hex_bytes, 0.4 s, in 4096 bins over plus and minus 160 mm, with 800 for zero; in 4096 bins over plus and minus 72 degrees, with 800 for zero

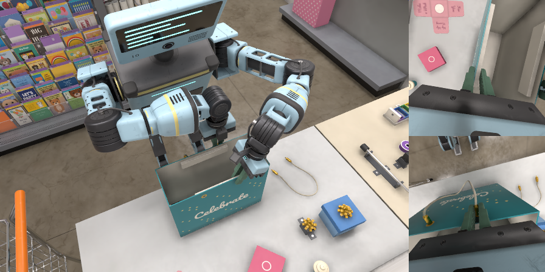R 4 784 564, 1 100 -1, 92 0 40, 10. L 61 777 427, -36 92 -16, -40 0 92, 13. Base. Camera 1043, -4 79 61, 100 5 0

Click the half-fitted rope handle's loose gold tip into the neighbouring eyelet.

800800800800800800FFF800800800800800800FFF800800800
